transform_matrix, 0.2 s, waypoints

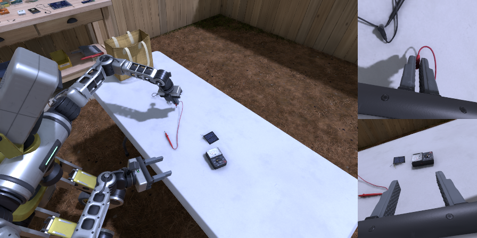R 485 49 128, 78 55 -28, 58 -82 -1, 60. L 476 496 54, 26 26 -93, 95 -25 20, 8. Camera 596 -348 804, -9 69 -72, 99 11 -2
right matrix: 0.236 0.576 0.782 0.485 0.159 -0.817 0.554 0.049 0.959 -0.006 -0.284 0.128; gripper: 0.060
left matrix: 0.175 0.948 0.264 0.476 0.933 -0.245 0.262 0.496 0.314 0.201 -0.928 0.054; gripper: 0.008

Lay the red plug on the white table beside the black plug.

right matrix: 0.235 0.576 0.783 0.485 0.159 -0.817 0.554 0.049 0.959 -0.006 -0.284 0.128
left matrix: 0.144 0.953 0.266 0.474 0.941 -0.215 0.263 0.506 0.308 0.212 -0.927 0.037; gripper: 0.000
